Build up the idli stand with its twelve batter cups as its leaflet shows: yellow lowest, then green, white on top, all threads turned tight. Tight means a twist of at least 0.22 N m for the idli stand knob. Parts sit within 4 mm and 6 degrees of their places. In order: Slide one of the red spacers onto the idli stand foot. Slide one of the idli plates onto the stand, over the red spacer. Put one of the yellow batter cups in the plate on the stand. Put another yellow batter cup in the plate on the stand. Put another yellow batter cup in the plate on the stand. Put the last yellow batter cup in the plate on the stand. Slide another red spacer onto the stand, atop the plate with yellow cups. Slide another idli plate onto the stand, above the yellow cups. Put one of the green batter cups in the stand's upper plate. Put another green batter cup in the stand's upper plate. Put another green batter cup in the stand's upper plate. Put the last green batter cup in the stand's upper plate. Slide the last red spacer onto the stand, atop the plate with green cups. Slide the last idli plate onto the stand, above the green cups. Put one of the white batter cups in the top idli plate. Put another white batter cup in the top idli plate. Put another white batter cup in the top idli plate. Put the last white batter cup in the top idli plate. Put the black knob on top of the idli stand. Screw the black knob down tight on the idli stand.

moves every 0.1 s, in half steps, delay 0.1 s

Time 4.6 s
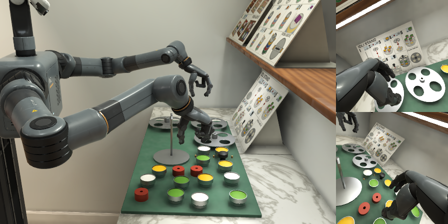C517 R522601489490597522592501540052t517511624i526579624m506579624r487540566e438567406 L538593601504597476401500483042t517484624i526426625m506426625r487459567e426568632

R523580551513486504500r500500501 L543566563488500498500t499500500i500501500m500501500e516514484
R521578546511488505500 L543566561487500496500t500499500i500501500
R514566530508492503500 L540566557489500495500t500491499i500504499m500503499r500500498
R506550513 L535566550489498495500t500498500i500499500m500500501r500501500
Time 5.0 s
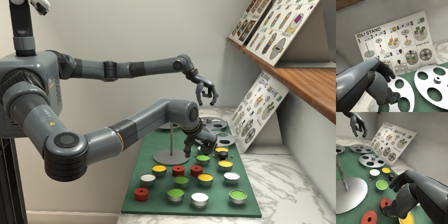C517 R526618500484595528587501548052t517513624i527581625m506581625r487540567e444579414 L547608615505594467401499484037t517481624i526428625m506427625r487459567e430572629

R500526502 L525556531492498497500t500499500i500498500m500499500
L512544514r500500501
R498500500 L505522503500500498500
L500508500
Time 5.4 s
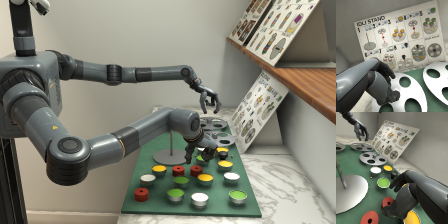C517 R527623500484594529587500549052t517513624i527581625m506581625r487540567e444583416 L551620621506592462401500483035t517479623i526427624m506427624r487460567e435575622

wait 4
L500498500
hold
L502498500
hold
